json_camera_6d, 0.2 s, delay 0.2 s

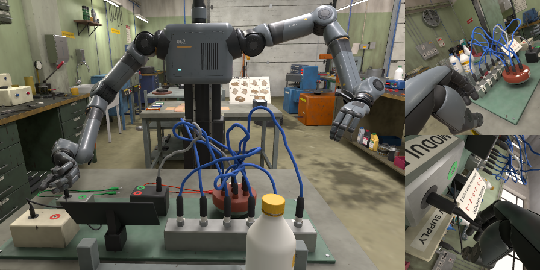R -428 146 756, -23 42 -88, 96 -3 -27, 21, tips 17 28 124, 25 66 125, 6 66 125, -13 40 65. L 431 3 867, -39 91 12, 51 11 85, 24, tips 16 -27 124, 25 -67 125, 6 -67 125, -13 -41 66. Base. Camera 473, -1 -96 -28
{"right": {"position": [-0.428, 0.146, 0.756], "rotation": [0.142, 0.909, 0.393, 0.962, -0.033, -0.269], "gripper": 0.021, "thumb": [0.017, 0.028, 0.124], "index": [0.025, 0.066, 0.125], "middle": [0.006, 0.066, 0.125], "ring": [-0.013, 0.040, 0.065]}, "left": {"position": [0.431, 0.003, 0.867], "rotation": [-0.764, -0.395, 0.511, 0.514, 0.106, 0.851], "gripper": 0.024, "thumb": [0.016, -0.027, 0.124], "index": [0.025, -0.067, 0.125], "middle": [0.006, -0.067, 0.125], "ring": [-0.013, -0.041, 0.066]}, "base": [0.000, 0.000, 0.000]}

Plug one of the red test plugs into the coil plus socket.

{"right": {"position": [-0.424, 0.135, 0.765], "rotation": [0.143, 0.910, 0.389, 0.963, -0.037, -0.267], "gripper": 0.023, "thumb": [0.016, 0.027, 0.124], "index": [0.026, 0.067, 0.125], "middle": [0.006, 0.066, 0.125], "ring": [-0.013, 0.040, 0.067]}, "left": {"position": [0.431, 0.003, 0.866], "rotation": [-0.764, -0.395, 0.510, 0.514, 0.106, 0.851], "gripper": 0.024, "thumb": [0.016, -0.027, 0.124], "index": [0.025, -0.067, 0.125], "middle": [0.006, -0.066, 0.125], "ring": [-0.013, -0.041, 0.065]}, "base": [0.000, 0.000, 0.000]}
